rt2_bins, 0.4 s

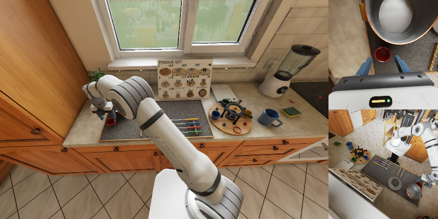R 411 573 85, 0 1 -100, 18 -98 -1, 69. Base. Camera 1 161 687, 66 9 -75, 13 -99 0

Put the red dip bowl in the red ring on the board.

0 128 129 115 126 128 128 96 128 128 128
